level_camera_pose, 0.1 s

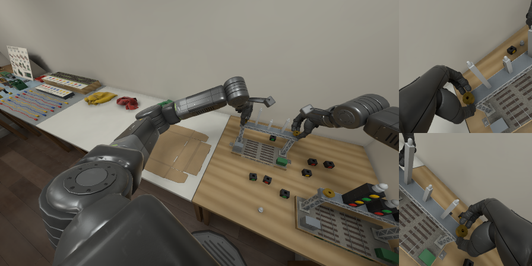R 382 419 383, -5 100 3, 19 -2 98, 25, tips 14 26 124, 24 66 125, 7 65 124, -10 42 57, -22 41 52. L 187 419 470, 8 100 -1, -51 3 -86, 27, tips 16 -25 124, 24 -66 125, 7 -67 125, -10 -43 56, -22 -42 51. Base. Head 40 43. Camera 588, -3 73 69, 100 5 0
R595605346495600503519498598025t500500500i500500500m500500500r500500500l500500500 L547605368508600499449503414027t500500500i500500500m500500500r500500500l500500500 B500500500 E500500

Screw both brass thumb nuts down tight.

R595605346493600501486498599024t500501500m500499500r500500499 L547605368507600501480502402027t500499500i500499500m500499500r500502504l500502503 E499500
